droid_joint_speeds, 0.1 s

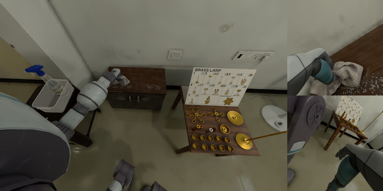R joints -32 17 3 116 -9 -11 26, 107 -303 341, 1 0 -100, 100 0 1, 119, tips 21 -14 152, 30 130 154, 6 130 155. L joints 34 29 5 87 3 -46 36, 705 571 429, 17 10 -98, -84 -50 -20, 0, tips 21 -47 154, 30 -64 155, 6 -61 152. Torso joints 280. Base. Head 30 58. Camera 237 34 1214, 46 26 -85, 50 -87 0

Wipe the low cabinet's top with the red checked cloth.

[0.00, 0.00, 0.00, 0.00, 0.00, 0.00, 0.00, 0.00, 0.000, 0.000, 0.000, 0.000, 0.000, 0.000, 0.000, 0.000, 0.000, -0.15, 0.10, 0.25, -0.08, 0.07, 0.06, 0.05, 1.00, 0.000, 0.000, 0.000, 0.000, 0.000, 0.000, 0.000, 0.000, 0.000, 0.000, 0.000, 0.000, 0.00, 0.00, 0.00]
